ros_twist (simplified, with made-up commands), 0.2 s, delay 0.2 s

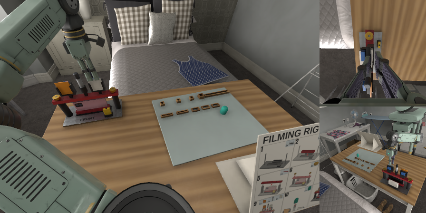R 755 160 230, 0 0 -100, -100 -3 0, 12. Base. Head -12 46. Camera 236 -16 531, 68 -14 -72, -20 -98 0

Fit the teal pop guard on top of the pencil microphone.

twist: {linear: {x: -0.050, y: -0.221, z: -0.003}, angular: {x: 0.00, y: 0.00, z: 0.00}}
gripper: {position: 0.044}
cmd_vel: {linear: {x: 0.000, y: 0.000}, angular: {z: 0.00}}
head: {pan: 0.00, tilt: 0.00}
